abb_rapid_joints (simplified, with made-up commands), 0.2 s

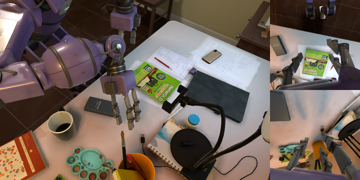R joints 58 86 -28 133 46 -99 148, 542 -361 840, 41 -44 -80, 91 10 41, 48. L joints 130 44 -78 124 98 -85 117, 400 -74 898, 0 0 -100, -16 99 0, 90. Torso joints 307. Camera 660 -655 1406, -19 59 -78, 92 38 6
T_ROB_R: MoveAbsJ [57.5,86.3,-27.8,132.8,46.1,-99.3,147.9], v10, fine, tool0;
T_ROB_R: g_MoveTo 48.0;
T_ROB_L: MoveAbsJ [129.7,43.9,-78.3,124.1,98.4,-85.4,117.5], v10, fine, tool0;
T_ROB_L: g_MoveTo 90.0;
Set_torso [307.0];

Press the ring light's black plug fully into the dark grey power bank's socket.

T_ROB_R: MoveAbsJ [58.9,80.8,-31.2,126.0,40.1,-98.3,146.4], v300, fine, tool0;
T_ROB_L: MoveAbsJ [129.7,43.9,-78.2,124.1,98.5,-85.4,117.5], v10, fine, tool0;
